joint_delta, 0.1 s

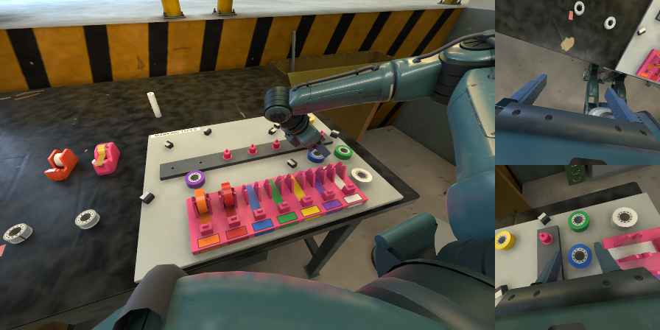R joints 108 49 -122 107 73 -108 -33, 432 -386 65, -6 -70 -71, -100 7 1, 61. L joints 11 127 20 113 -43 101 -150, 289 336 312, 0 0 -100, 0 -100 0, 110. Torso joints 263. Base. Head -22 45. Camera 105 -30 414, 66 -26 -70, -37 -93 0

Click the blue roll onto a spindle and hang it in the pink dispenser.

R493501498499495506502500 L500500500500500500500500 B500500500
